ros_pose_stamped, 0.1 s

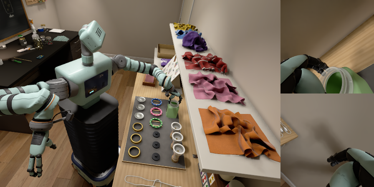R 359 -460 321, 0 0 -100, 50 -87 0, 81, tips 13 -10 103, 18 89 104, 3 90 105. L 502 340 135, 0 0 -100, -70 -71 0, 61, tips 13 -2 104, 20 -76 105, 5 -76 105. Base. Camera 758 -533 852, -42 67 -61, 81 58 7
right_pose: {position: {x: 0.3586, y: -0.4604, z: 0.3212}, orientation: {x: -0.966, y: -0.259, z: 0.000, w: 0.001}}
right_gripper: {position: 0.0806}
right_thumb: {thumb_x: 0.0126, thumb_y: -0.0103, thumb_z: 0.1033}
right_index: {index_x: 0.0178, index_y: 0.0890, index_z: 0.1043}
right_middle: {middle_x: 0.0034, middle_y: 0.0896, middle_z: 0.1053}
left_pose: {position: {x: 0.5023, y: 0.3400, z: 0.1345}, orientation: {x: -0.925, y: 0.379, z: 0.001, w: 0.002}}
left_gripper: {position: 0.0614}
left_thumb: {thumb_x: 0.0130, thumb_y: -0.0023, thumb_z: 0.1042}
left_index: {index_x: 0.0201, index_y: -0.0762, index_z: 0.1055}
left_middle: {middle_x: 0.0053, middle_y: -0.0764, middle_z: 0.1054}
base: {forward: 0.0000, left: 0.0000, turn_left: 0.000}

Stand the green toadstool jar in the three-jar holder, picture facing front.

left_pose: {position: {x: 0.5023, y: 0.3402, z: 0.1346}, orientation: {x: -0.926, y: 0.379, z: 0.001, w: 0.002}}
left_gripper: {position: 0.0451}
left_thumb: {thumb_x: 0.0134, thumb_y: -0.0223, thumb_z: 0.1032}
left_index: {index_x: 0.0193, index_y: -0.0684, index_z: 0.1054}
left_middle: {middle_x: 0.0053, middle_y: -0.0691, middle_z: 0.1045}
base: {forward: -0.0001, left: 0.0000, turn_left: 0.000}
